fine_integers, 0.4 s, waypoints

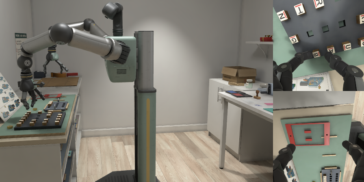R 511 -411 202, -1 -1 -100, -100 -1 1, 100, tips 0 -59 145, 23 101 130, 0 58 147, -23 102 129. L 559 225 95, -3 -4 -100, 37 93 -4, 25, tips 0 22 145, 23 -102 129, 0 -20 146, -23 -96 135. Base. Camera 216 1772 454, -15 -97 -19, -99 16 0
51141,-41051,20192,22278,-22037,-7,9986,0,-5938,14538,2303,10129,13043,0,5818,14664,-2303,10220,12931,55885,22477,9544,-5855,-30639,635,2451,0,2198,14488,2303,-10225,12910,0,-2023,14614,-2303,-9573,13504,0,0,0

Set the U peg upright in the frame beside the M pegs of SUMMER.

51147,-41051,20199,22277,-22036,-2,10001,0,-5965,14530,2303,10325,12923,0,5859,14686,-2303,10228,12922,57583,28274,8512,-1371,-31274,707,2419,0,2128,14476,2303,-10214,12932,0,-1969,14608,-2303,-9967,13147,5,-9,-5
